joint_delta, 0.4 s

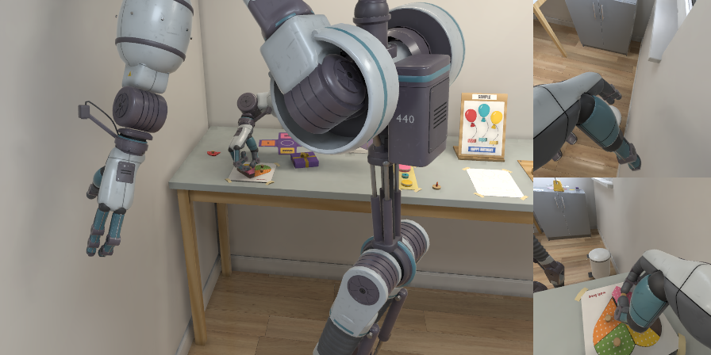R joints 58 46 -66 76 110 -79 -57, 589 -245 25, -43 4 -90, 12 99 -1, 0, tips 25 44 133, 27 72 136, 9 55 83. L joints 146 -7 142 142 147 8 170, 365 513 272, 58 18 -80, 75 -51 42, 119, tips 21 14 152, 30 -130 154, 6 -130 154. Torso joints 569. Base. Camera -440 938 788, 56 -69 -45, -79 -62 -2

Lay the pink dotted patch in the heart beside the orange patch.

R473494524475536506441500t501502499i500497499m500500501 B500500500
